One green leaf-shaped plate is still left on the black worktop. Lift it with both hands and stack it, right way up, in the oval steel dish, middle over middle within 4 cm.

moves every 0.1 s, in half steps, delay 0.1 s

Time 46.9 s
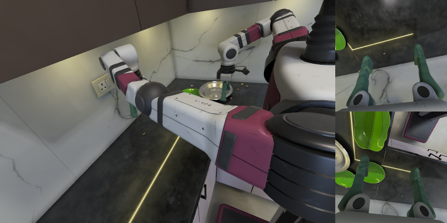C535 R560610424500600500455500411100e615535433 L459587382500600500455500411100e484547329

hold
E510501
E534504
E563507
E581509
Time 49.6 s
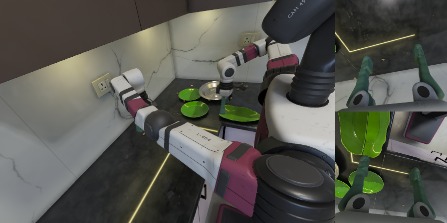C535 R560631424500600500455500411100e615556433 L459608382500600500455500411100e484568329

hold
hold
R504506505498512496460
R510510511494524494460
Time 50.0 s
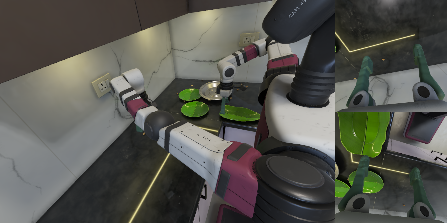C535 R560631423500600500455500411100e615556433 L459608382500600500455500411100e484568329

R518516516490542489460
R526520519487558484500
R527520520486564481460
R529518521487566480460
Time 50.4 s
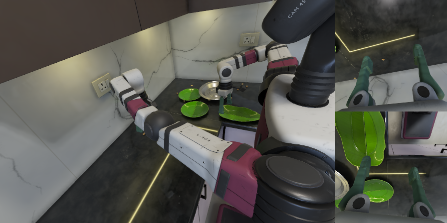C535 R563634427507599491430498429090e617565433 L459608382500600500455500411100e484568329

R529516521487568480460
R531514518486568481460
R533510519486566481460
R533510519487566480467
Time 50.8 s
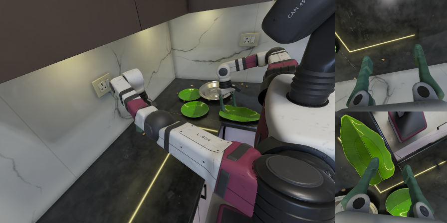C535 R570638431513596475404505473054e619572432 L459608382500600500455500411100e484568329

R531510518487566480500
R531508518487566480500
R533508519487568480500
R533508519487568480500
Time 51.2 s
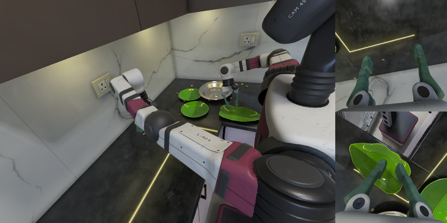C535 R577640436510590459404520522021e622574431 L459608382500600500455500411100e484568329

R531506518488566482500
R531506518488566482500
R532508521487566480500
R532508521487566480500
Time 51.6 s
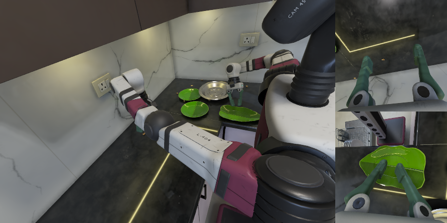C535 R584641440497585447431537563021e625575429 L459608382500600500455500411100e484568329

R532506521487568480500
R532506521487568480500
R532508521486566481500
R534508522488566482500
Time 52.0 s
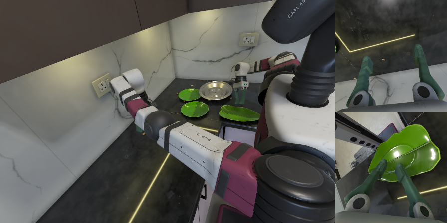C535 R591643445481580444477552582021e628577427 L459608382500600500455500411100e484568329

R534508525486566481500
R532508523486568481500
R531508525486566481500
R531510525488560482500
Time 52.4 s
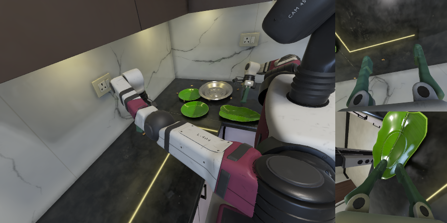C535 R598645450464578449527561575021e631580424 L459608382500600500455500411100e484568329

R521524519489538488500
R510536511491512496500
R499536504493496500500 L499500502
R496526499494492501500
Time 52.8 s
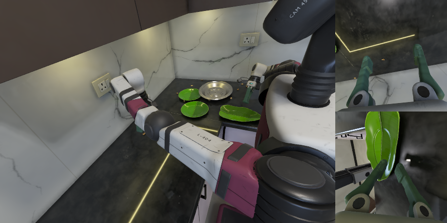C535 R604649454456577454552564557021e629587423 L460608382500600500455500411100e484568329

R497514498
hold
hold
R500498500
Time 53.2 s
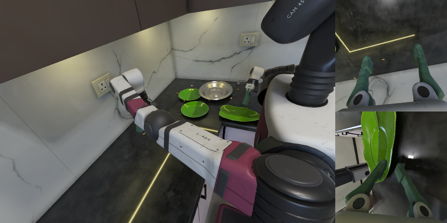C535 R603653454457575450550566557021e624593425 L459608383500600500455500411100e484568329

L500500500
hold
hold
hold
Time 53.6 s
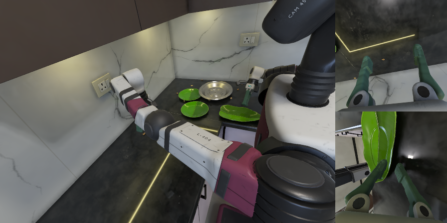C535 R603653454457576450550565557021e624592425 L459608383500600500455500411100e484568329

R495506492498496503500
R489514483493492507500
R485518479493492507500
R482516476494494506500
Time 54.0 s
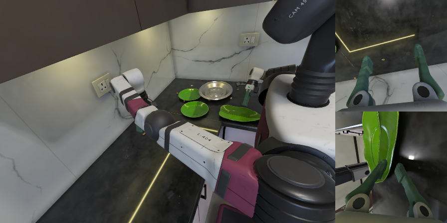C535 R602654452457573447546568557021e622595425 L460608382500600500455500411100e484568329

R485510479
R489504483499498502479
R495500490
R496500495
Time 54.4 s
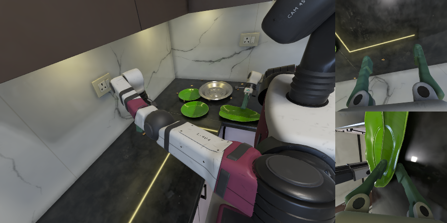C535 R599657448457571444542571556021e624596424 L459608382500600500455500411100e484568329

R498500499
hold
hold
hold
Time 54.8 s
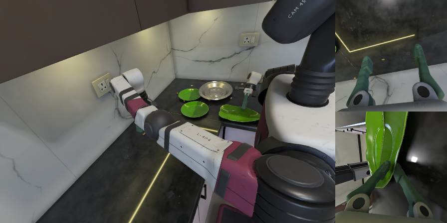C535 R598657448457570444542571556002e624596423 L459608383500600500455500411100e484568329

hold
hold
R497502498498504499500
R494504494496510499500
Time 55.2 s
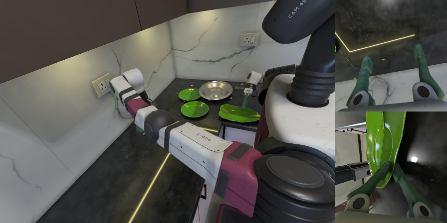C535 R598657447456570444542571556002e624596423 L459608382500600500455500411100e484568329

R490504489496518502500
R487504484496522502500
R483504482495528504500
R480502482496534507500
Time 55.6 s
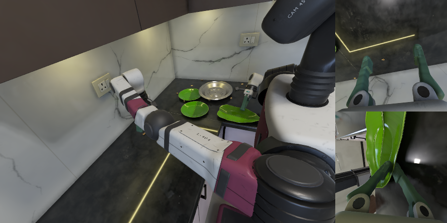C535 R596658445450568447548573549001e629596420 L459608383500600500455500411100e484568329

R478500483496536507500
R478500483496534507500
R479500484497534508500
R479500484497536508500
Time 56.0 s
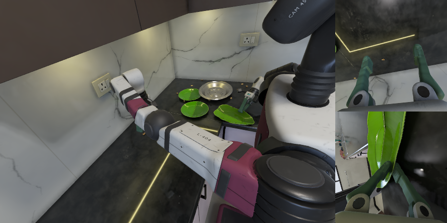C535 R591658442434564460555577533001e638593413 L459608382500600500455500411100e484568329

R479500484497536508500
R479500484497536508500
R479500484497534508500
R481500485497534508500
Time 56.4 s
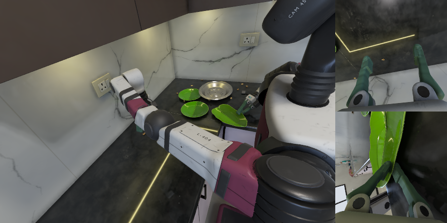C535 R587658438422559478557581515001e646590405 L459608382500600500455500411100e484568329

R481500485500536507500
R479498484500536507500
R479498484501534506500
R479500484501534506500
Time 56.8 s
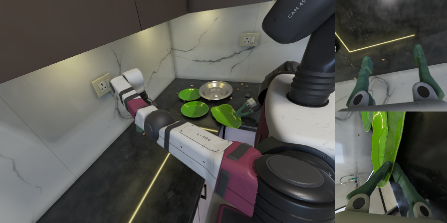C535 R582658435416554500554584499001e652589395 L459608382500600500455500411100e484568329

R478500483501534506500
R474500481501536506500
R469500478501536506500
R467498474501532506500
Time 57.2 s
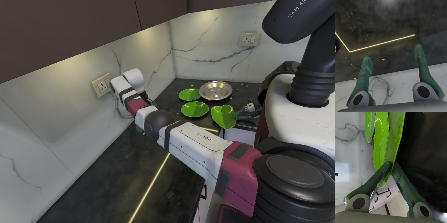C535 R577658431417550524548587486001e654594381 L459608383500600500455500411100e484568329

R467498469502526504500
R469498468502520504500
R468498465501512506500
R467500459
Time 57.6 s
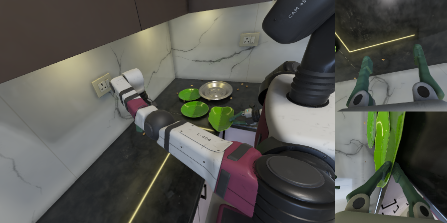C535 R570658425422546542541589478001e650605362 L459608382500600500455500411100e484568329

R466500449501494503500
R463502440499486502500
R459502431498478499500
R455502423498470499500
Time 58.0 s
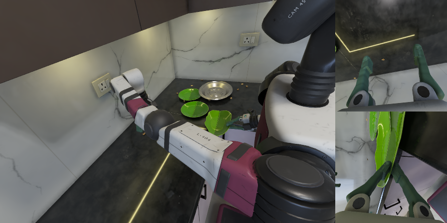C535 R562658415421544542539590479001e645610352 L459608382500600500455500411100e484568329

R450500422498462499500
R450500427498460499500
R451502432498460499500
R453504433498460499500
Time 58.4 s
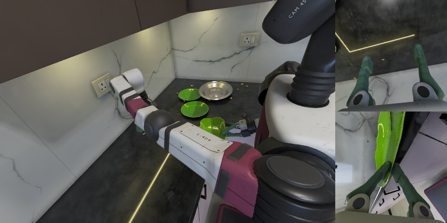C535 R552657399414545523544589489001e643612351 L459608382500600500455500411100e484568329

R452504435498460499500
R453502436497460498500
R453502436498460496500
R452504438499460497500
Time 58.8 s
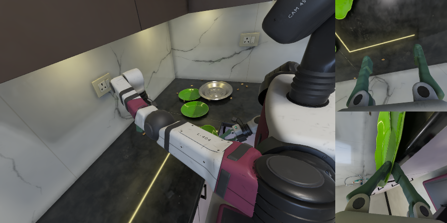C535 R541658385411545499545589501001e639618355 L459608382500600500455500411100e484568329

R453504441499460497500
R455502440499460497500
R455502440501460496500
R453504441501460496500
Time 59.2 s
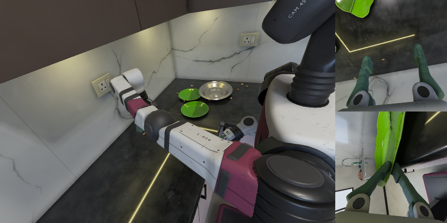C535 R530658372415546474544589514001e629627359 L459608382500600500455500411100e484568329

R454504442501460496500
R456502443502462494500
R460502448502466494500
R467500455502470494500
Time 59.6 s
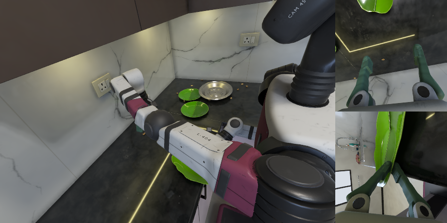C535 R519658360426549453541587527001e613636360 L459608382500600500455500411100e484568329

R477498469502476494500
R489498481502484497510
R497500491501492498508
R499500497
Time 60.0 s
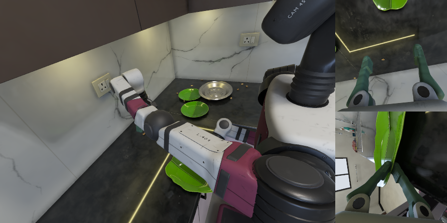C535 R513657353437551442538586535001e601639360 L459608382500600500455500411100e484568329

hold
R501500498
hold
hold
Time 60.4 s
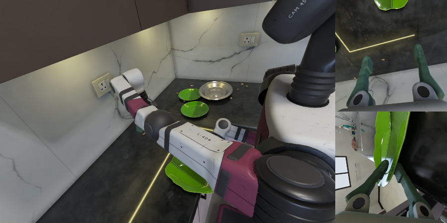C535 R513657352438552441538586535014e600639360 L459608382500600500455500411100e484568329

R500500500
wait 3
L502500501501498498500
L504502505504496498500
L507502512508494495500
L511504517510490495500
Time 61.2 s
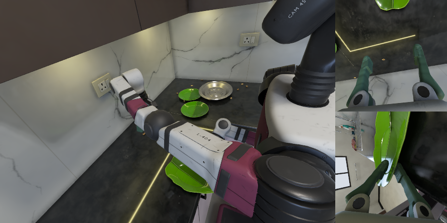C535 R513657352438552441538586535014e600639360 L460608383501600501456501410100e484568329

L514506519513488492500
L516506523515486488500
L519502526519482486500
L522502529521478483500
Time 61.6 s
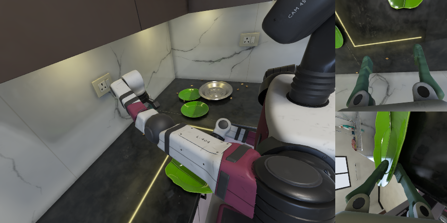C535 R513657352438552441538586535014e600639360 L463609387507599511465512407100e484571329

L527500532521476478500
L530496534522472474500
L532490535524470470500
L532484535526468464500
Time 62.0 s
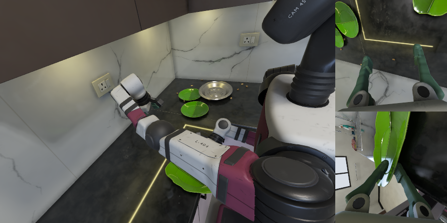C535 R513657352438552441538586535014e600639360 L468609394518594529486531406100e483577327

L533478533524466459500
L534472532524464451500
L534464529524464444500
L532456523523462439500
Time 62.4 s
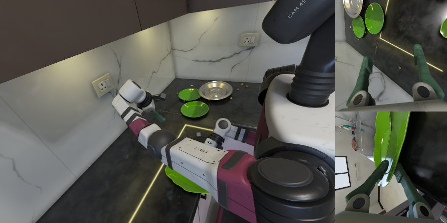C535 R513657352438552441538586535014e600639360 L476604402534578552522547414100e483584325

L527446517521464430500
L522438510519466424500
L514432500517470415500
L508426488515474407500
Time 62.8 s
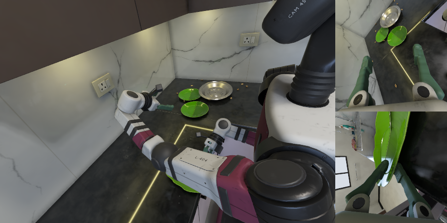C535 R513657352438552441538586535014e600639360 L482593406549546574566535434100e485594321

L496420476514480402500
L485420464513486396500
L474422452513494389500
L462424437511504383500
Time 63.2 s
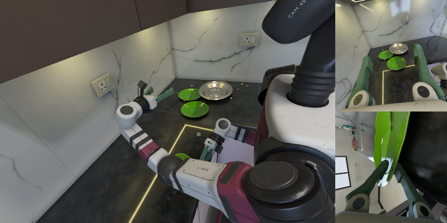C535 R513657352438552441538586535014e600639360 L481576401553499585583483448100e488605316

L450430422513514382500
L439442410515522381500
L428456401519532379500
L419470390524544379500
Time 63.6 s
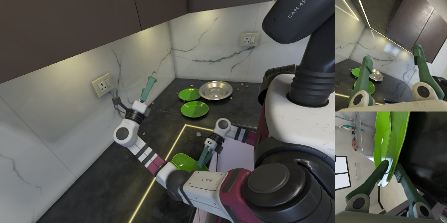C535 R513657352438552441538586535014e600639360 L470561384537450579537430439100e493616310

L413488384530552381500
L411508380535560384500
L410526377544568388500
L413542377553574393500
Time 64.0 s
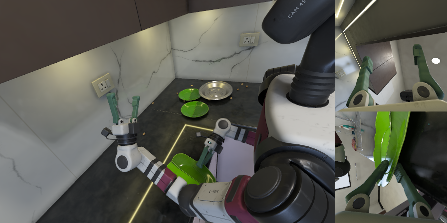C535 R513657352438552441538586535014e600639360 L452558359501418557449450430100e501625303

L418558380561580399500
L427570385570586407500
L434578395579588415500
L443578408582586425500
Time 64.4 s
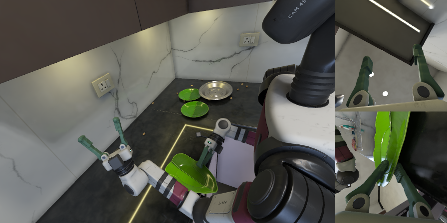C535 R513657352438552441538586535014e600639360 L434570333461413531409532475100e510633295

L454570425585584436500
L464560441587580447500
L473546456586578456500
L478534471586576463500
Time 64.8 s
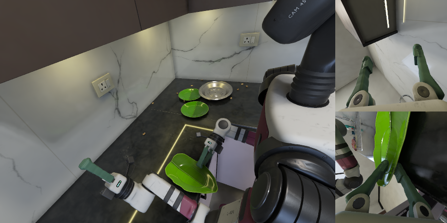C535 R513657352438552441538586535014e600639360 L423585316435426514445559559100e517637288

L482522484583572468500
L487514494580570473500
L494504506577570476500
L498496513575570480500
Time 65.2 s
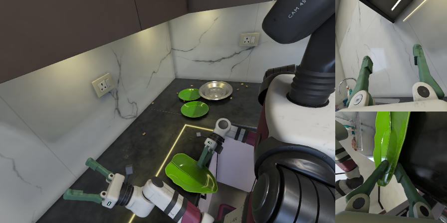C535 R513657352438552441538586535014e600639360 L419590312424436511503513599100e518638282

L505490518572570480500
L510488521568568480500
L515486521564566482500
L517488518562562481500
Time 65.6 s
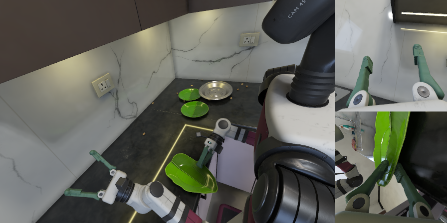C535 R513657352438552441538586535014e600639360 L420589315422440517549457576100e516638276

L520494513559558479500
L519502508554552476500
L514514500552546472500
L510526492548540469500
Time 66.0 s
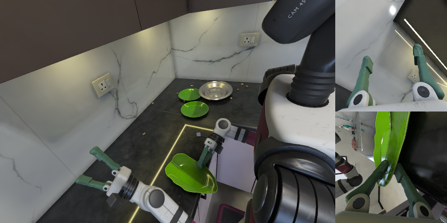C535 R513657352438552441538586535014e600639360 L424587318421443525562424522100e516638269

L507536485543534466500
L505546482541526462500
L503554478538520460500
L504562476532516461500
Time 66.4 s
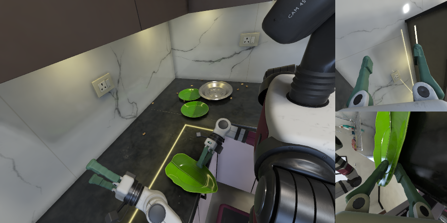C535 R513657352438552441538586535014e600639360 L426595315415455528540411479100e518637261

L503566473528510461500
L504566472525506461500
L506564473524504463500
L509562475520502465500
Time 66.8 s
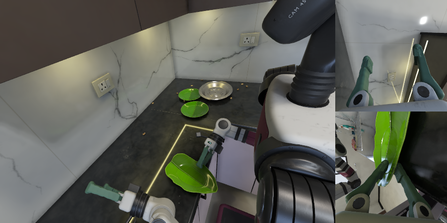C535 R513657352438552441538586535014e600639360 L427609310407475528510411455100e522636252

L510556478515500469500
L510550480513500473500
L509544482511500476500
L508534484508500481500
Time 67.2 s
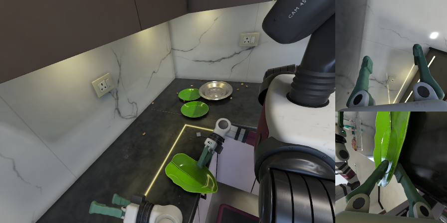C535 R513657352438552441538586535014e600639360 L429622305404495526489418443100e525635247

L508526488506498487500
L506516494504498491500
L504508498
hold
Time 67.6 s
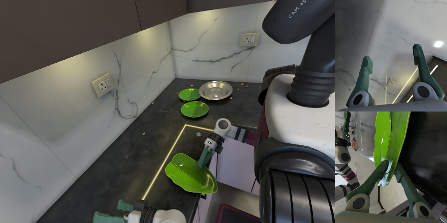C535 R513657352438552441538586535014e600639360 L431628302403504525481423439100e526634244

hold
hold
L498496499496502502500
L497486493488504511500
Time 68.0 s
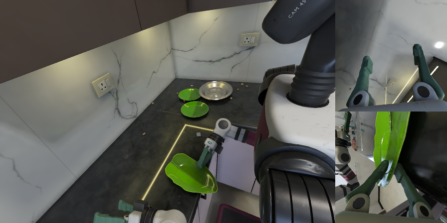C535 R513657352438552441538586535014e600639360 L431628302403505526480423440100e526634244

L496470488472506525500
L500452486453510539500
L505438489436516551500
L514432497420520565500
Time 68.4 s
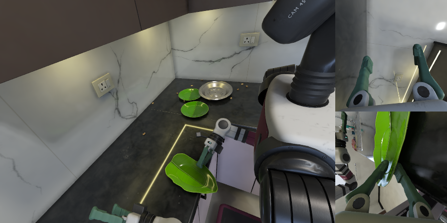C535 R513657352438552441538586535014e600639360 L431620299406491533496407464100e525630238

L528432509408526576500
L544444524399530582500
L559464534394536586500
L570490536391542587500
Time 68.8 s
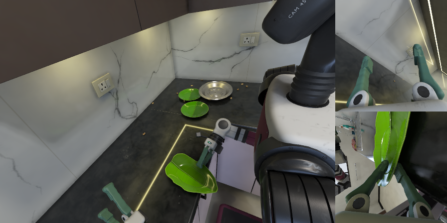C535 R513657352438552441538586535014e600639360 L438607302427477564551418528100e521617223

L576516530394546586500
L575538517402548582500
L568550501410550573500
L557552489421548563500
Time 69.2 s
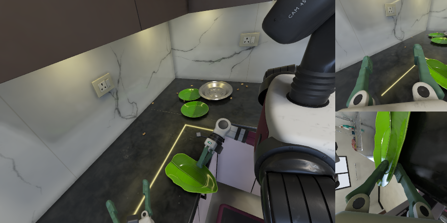C535 R513657352438552441538586535014e600639360 L454612307464506593593497536100e516598211

L544548481434544550500
L531540477450534537500
L521528483466524523500
L509514489483514511500
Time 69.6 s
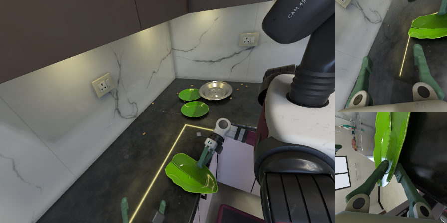C535 R513657352438552441538586535014e600639360 L463622303483540590592540499100e512582208

L502502497495504504500
L500500500
hold
hold
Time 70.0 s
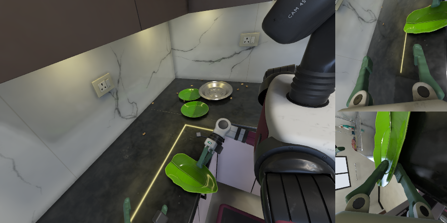C535 R513657352438552441538586535014e600639360 L464623302485544589590543494100e511580208

R507498507 L508504505500508507460
R515496514 L517512514499520516460
R522494521 L529520521498532529460
R527486527499500502500 L541530529498544539500
